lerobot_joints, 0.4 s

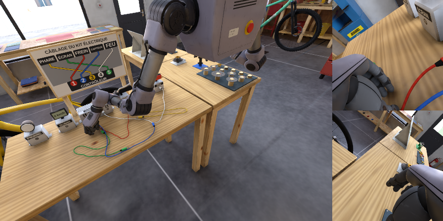R joints -12 26 133 18 -82 18, 400 -330 214, 0 2 -100, 100 0 0, 96, tips 15 -12 123, 26 106 124, 5 106 125, -16 106 122, -40 102 103. L joints 3 25 72 -11 -81 103, 374 574 23, 2 -1 -100, 23 -97 1, 23, tips 15 -28 125, 22 -66 126, 5 -66 125, -11 -40 66, -27 -38 60. Torso joints 619. Base. Camera -430 552 672, 66 -41 -63, -58 -81 -7
{"right_j1.pos": -12.0, "right_j2.pos": 25.8, "right_j3.pos": 133.5, "right_j4.pos": 17.7, "right_j5.pos": -81.8, "right_j6.pos": 18.4, "right_grip.pos": 100, "right_thumb_x.pos": 15.1, "right_thumb_y.pos": -12.2, "right_thumb_z.pos": 123.0, "right_index_x.pos": 25.9, "right_index_y.pos": 105.5, "right_index_z.pos": 124.4, "right_middle_x.pos": 5.0, "right_middle_y.pos": 106.4, "right_middle_z.pos": 125.3, "right_ring_x.pos": -16.1, "right_ring_y.pos": 106.3, "right_ring_z.pos": 121.7, "right_little_x.pos": -39.7, "right_little_y.pos": 102.1, "right_little_z.pos": 103.2, "left_j1.pos": 3.2, "left_j2.pos": 24.7, "left_j3.pos": 71.7, "left_j4.pos": -11.5, "left_j5.pos": -81.4, "left_j6.pos": 103.0, "left_grip.pos": 23, "left_thumb_x.pos": 15.3, "left_thumb_y.pos": -28.2, "left_thumb_z.pos": 124.7, "left_index_x.pos": 22.1, "left_index_y.pos": -65.7, "left_index_z.pos": 125.6, "left_middle_x.pos": 5.0, "left_middle_y.pos": -65.8, "left_middle_z.pos": 125.4, "left_ring_x.pos": -11.3, "left_ring_y.pos": -39.9, "left_ring_z.pos": 66.2, "left_little_x.pos": -27.0, "left_little_y.pos": -37.6, "left_little_z.pos": 59.6, "t1.pos": 618.5, "forward.pos": 0.0, "left.pos": 0.0, "turn_left.pos": 0.0}

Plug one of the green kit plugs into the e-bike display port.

{"right_j1.pos": -12.1, "right_j2.pos": 25.8, "right_j3.pos": 133.5, "right_j4.pos": 17.8, "right_j5.pos": -81.8, "right_j6.pos": 18.4, "right_grip.pos": 100, "right_thumb_x.pos": 15.0, "right_thumb_y.pos": -12.0, "right_thumb_z.pos": 123.1, "right_index_x.pos": 25.9, "right_index_y.pos": 105.4, "right_index_z.pos": 124.4, "right_middle_x.pos": 5.0, "right_middle_y.pos": 106.3, "right_middle_z.pos": 125.3, "right_ring_x.pos": -16.1, "right_ring_y.pos": 106.2, "right_ring_z.pos": 121.8, "right_little_x.pos": -39.7, "right_little_y.pos": 102.0, "right_little_z.pos": 103.2, "left_j1.pos": 0.2, "left_j2.pos": 21.4, "left_j3.pos": 76.5, "left_j4.pos": -14.6, "left_j5.pos": -83.8, "left_j6.pos": 104.6, "left_grip.pos": 24, "left_thumb_x.pos": 15.3, "left_thumb_y.pos": -28.2, "left_thumb_z.pos": 124.8, "left_index_x.pos": 22.2, "left_index_y.pos": -65.9, "left_index_z.pos": 125.6, "left_middle_x.pos": 5.0, "left_middle_y.pos": -66.0, "left_middle_z.pos": 125.3, "left_ring_x.pos": -11.5, "left_ring_y.pos": -40.5, "left_ring_z.pos": 66.4, "left_little_x.pos": -27.1, "left_little_y.pos": -37.6, "left_little_z.pos": 59.2, "t1.pos": 618.5, "forward.pos": 0.0, "left.pos": 0.0, "turn_left.pos": 0.0}
